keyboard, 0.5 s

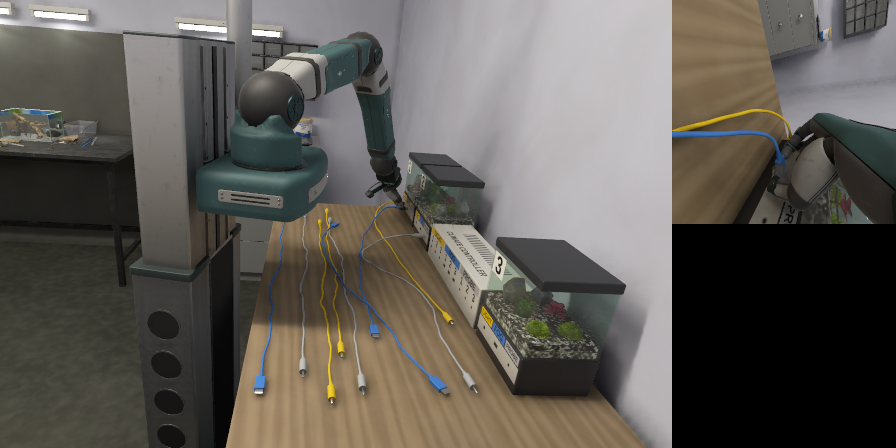R 256 455 1400, 58 81 8, -14 0 99, 5, tips 18 32 108, 19 57 110, 7 45 63. Base. Camera 491, 3 35 94, 100 -8 0

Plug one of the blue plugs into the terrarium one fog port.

> d4 f1 k3 q1 j1 x5
